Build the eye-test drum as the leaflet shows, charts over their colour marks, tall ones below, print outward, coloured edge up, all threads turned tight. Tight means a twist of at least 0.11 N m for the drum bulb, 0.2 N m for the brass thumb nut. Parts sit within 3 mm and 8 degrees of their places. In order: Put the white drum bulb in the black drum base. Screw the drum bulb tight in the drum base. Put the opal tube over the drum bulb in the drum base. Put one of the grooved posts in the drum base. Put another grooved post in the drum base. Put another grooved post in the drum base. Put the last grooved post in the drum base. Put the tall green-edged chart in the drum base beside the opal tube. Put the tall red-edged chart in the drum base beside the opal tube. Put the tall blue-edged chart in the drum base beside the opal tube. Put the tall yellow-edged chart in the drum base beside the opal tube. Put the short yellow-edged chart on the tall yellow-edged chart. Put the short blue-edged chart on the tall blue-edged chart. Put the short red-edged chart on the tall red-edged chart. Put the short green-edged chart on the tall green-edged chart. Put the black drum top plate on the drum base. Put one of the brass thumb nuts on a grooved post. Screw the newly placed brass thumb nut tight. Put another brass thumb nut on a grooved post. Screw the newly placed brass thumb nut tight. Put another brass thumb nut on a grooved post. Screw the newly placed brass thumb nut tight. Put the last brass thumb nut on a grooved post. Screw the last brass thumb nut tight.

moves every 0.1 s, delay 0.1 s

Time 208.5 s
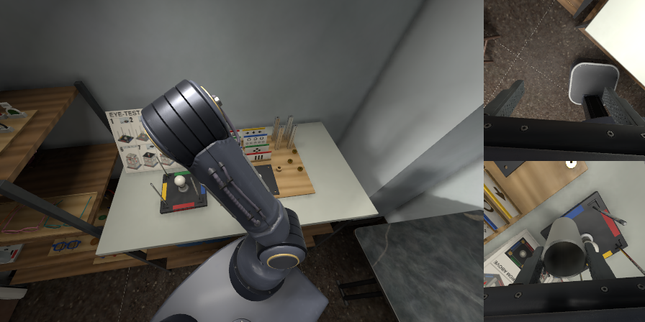C553 R451638362500600499466500406055e480543299 L363611259500600500574500568110e417537204 E458552

R460490483
R473501488500499501500
R486509494
R495508498
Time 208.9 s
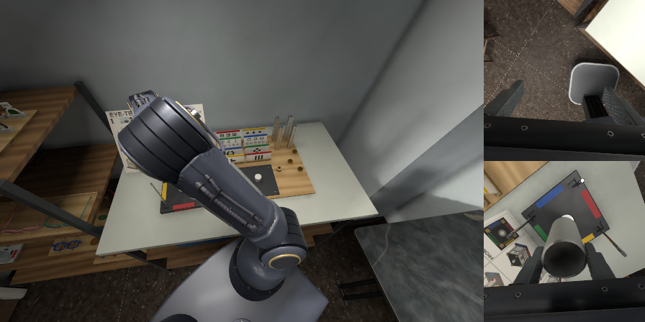C553 R435634355501600499467500406055e474546294 L363611259500600500574500568110e417537204 E458552

R499503499
hold
hold
R502508500
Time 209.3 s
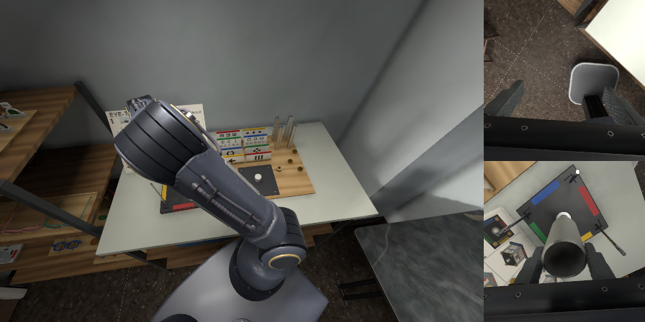C553 R433637354500600499467499406055e473547294 L363611259500600500574500568110e417537204 E458552

R502518500
R502528500
R501531500
R501533499
